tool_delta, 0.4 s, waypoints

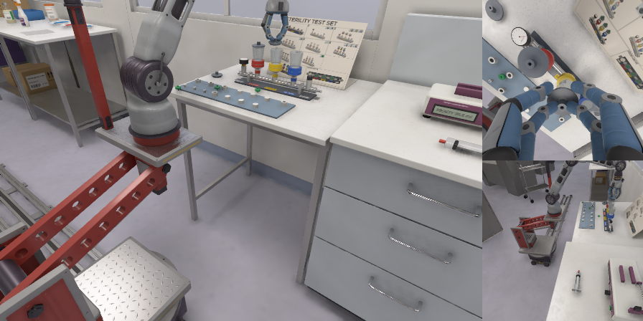R 144 233 1316, -3 100 0, 98 3 19, 26, tips 18 -21 147, 18 21 147, -18 12 147, -18 -15 148. Base. Camera 1316, 0 55 83, 100 0 0

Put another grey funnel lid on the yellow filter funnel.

R500510510499500504499t500501499i500500500m500493497r500506499 B500500500
